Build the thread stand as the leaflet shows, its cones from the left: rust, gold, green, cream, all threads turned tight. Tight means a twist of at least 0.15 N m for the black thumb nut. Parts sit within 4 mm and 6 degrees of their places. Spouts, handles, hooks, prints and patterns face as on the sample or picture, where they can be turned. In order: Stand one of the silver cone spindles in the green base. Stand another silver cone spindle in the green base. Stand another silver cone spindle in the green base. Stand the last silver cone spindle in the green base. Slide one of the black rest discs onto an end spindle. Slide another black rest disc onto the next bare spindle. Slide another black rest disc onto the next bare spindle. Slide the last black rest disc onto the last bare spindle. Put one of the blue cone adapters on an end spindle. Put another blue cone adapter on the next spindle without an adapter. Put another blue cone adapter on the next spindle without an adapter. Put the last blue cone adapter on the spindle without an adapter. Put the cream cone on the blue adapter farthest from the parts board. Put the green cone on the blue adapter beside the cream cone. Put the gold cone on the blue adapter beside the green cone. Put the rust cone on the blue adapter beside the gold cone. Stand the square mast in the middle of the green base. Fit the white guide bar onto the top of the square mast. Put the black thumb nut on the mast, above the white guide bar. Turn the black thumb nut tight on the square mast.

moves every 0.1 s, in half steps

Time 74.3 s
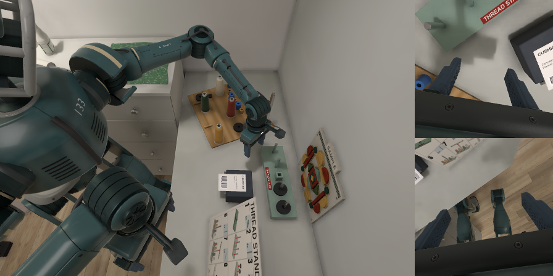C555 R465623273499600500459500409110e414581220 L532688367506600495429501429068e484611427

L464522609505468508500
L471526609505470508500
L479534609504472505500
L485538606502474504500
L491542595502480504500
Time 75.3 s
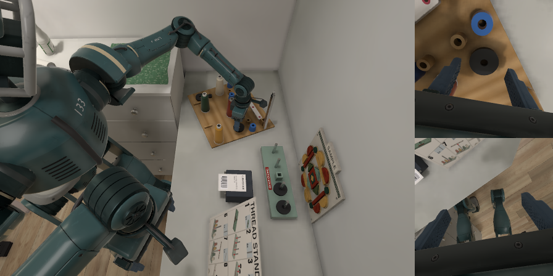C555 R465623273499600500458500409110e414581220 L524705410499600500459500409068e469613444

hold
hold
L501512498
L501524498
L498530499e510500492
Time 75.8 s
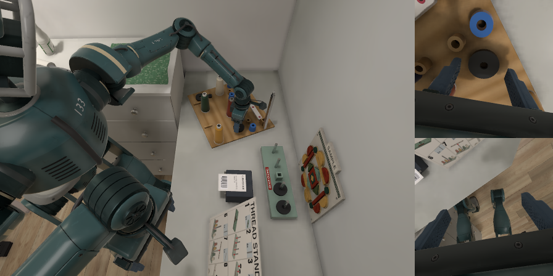C555 R465623273499600500459500409110e414581220 L524708410499600501459500409068e469614443

L500526500501500498500
L501518498
L500514500
hold
L500502500
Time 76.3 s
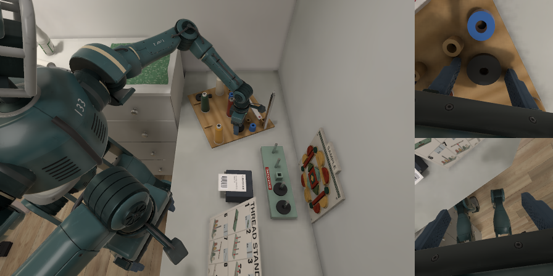C555 R465623273499600500459500409110e414581220 L524712410500600501459501409068e471614442

hold
L500500500500500500476
L500500500
hold
hold
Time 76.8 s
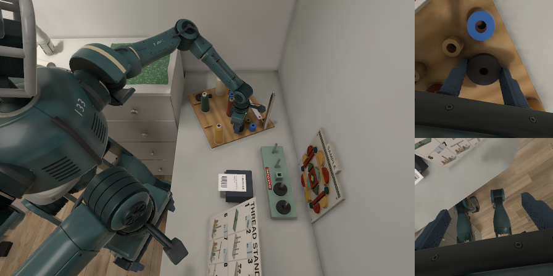C555 R465623273499600500459500409110e414581220 L524712410500600501459501409049e471614442

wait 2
L501492498
L501474498500502500500
L507456488500506500500
L518444471500512500500
L530440450500520500500
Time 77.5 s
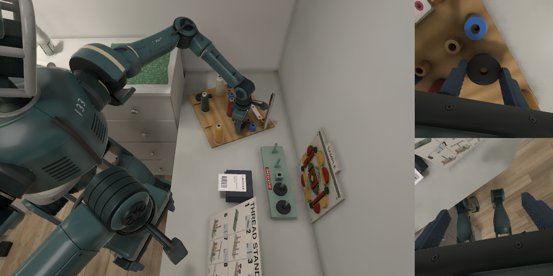C555 R465623273499600500459500409110e414581220 L526704407500600501455501411049e471613442

L539438435500528500500
L543442428500530500500
L545446426500532500500
L543452428500534500500
L543456428500534500500e543490444
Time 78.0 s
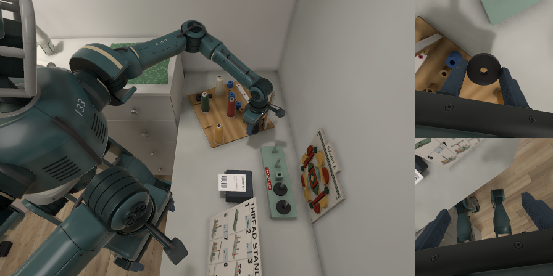C555 R465623273499600500459500409110e414581220 L537690389500600501432501426049e480611432

L542462427500534500500e544486438
L546464425500534500500
L548470421500534500500
L551476416501534498500
L548494417501530498500
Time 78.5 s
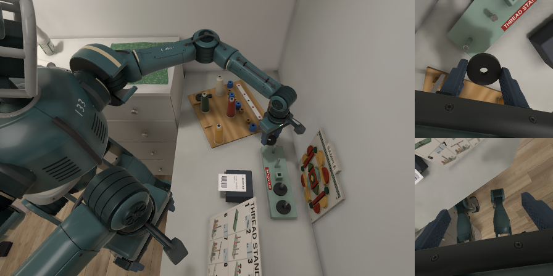C555 R465623273499600500459500409110e414582220 L549681368500600501413501451049e492609413

L545514426500524500500
L533528445500516500500
L522532467501510498500
L510526483499506497500
hold
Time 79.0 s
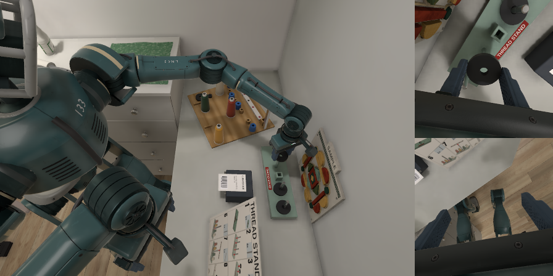C555 R465623273499600500459500409110e414582220 L557687355500600502407501464049e496614395

hold
hold
hold
L501512503501500503500
L501526503
L499528502
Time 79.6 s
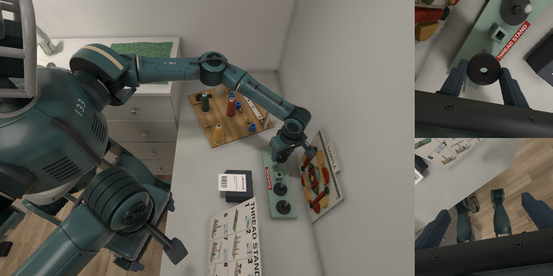C555 R465623273499600500459500409110e414582220 L557690356499600501407500464049e496616394

L499520502
L500522500
L500532500
L500546500e499518483
L500556500
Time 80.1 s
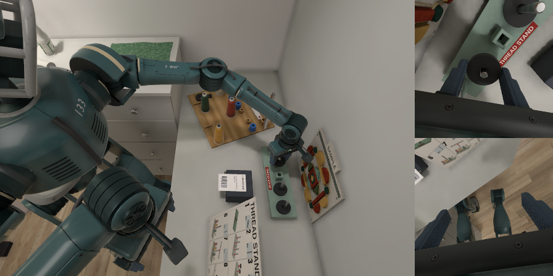C555 R465623273499600500459500409110e414581220 L557698356499600501407500464049e496620392

L501552498
L500544500
L500528500
L500518500
hold
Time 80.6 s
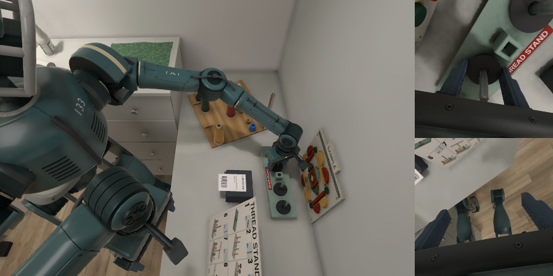C555 R465623273499600500459500409110e414581220 L557708356500600502407500464049e495625387

hold
L500502500
hold
L500502500500500500513
hold
L502500501
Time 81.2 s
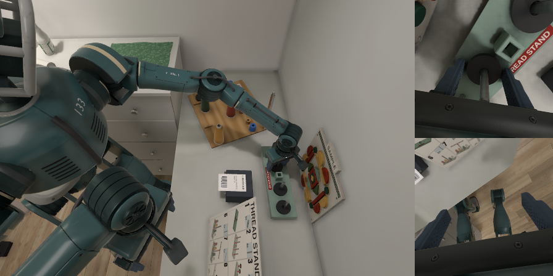C555 R465623273499600500459500409110e414581220 L557708356500600502407501464062e495625387

hold
L501494498
L500480500500498500500
L499462502500494500500
L494440510500488500500
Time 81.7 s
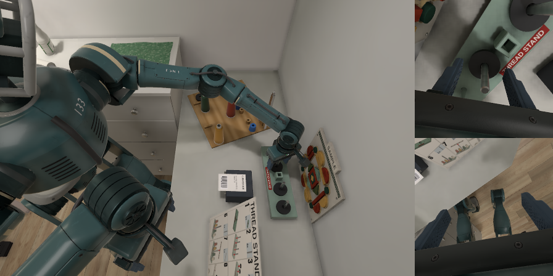C555 R465623273499600500459500409110e414581220 L557702356500600502408500461062e495623389

L485424521500480500500e502448562
L473416537500472500500
L459420552500468500500
L451430566500464500500
L446442575499460502506
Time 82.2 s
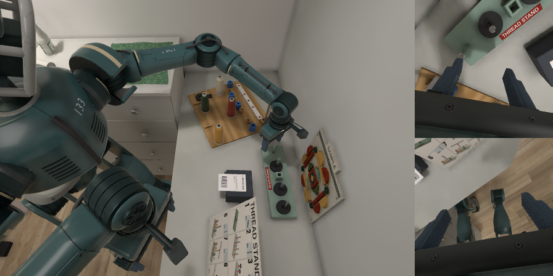C555 R465623273499600500459500409110e414581220 L547682368500600501422501438063e492610412

L442454580501456503500
L440462583501452503500
Re500502500 L438470584499450502500e439482589
L436476587500450500500
L436482587500450500500
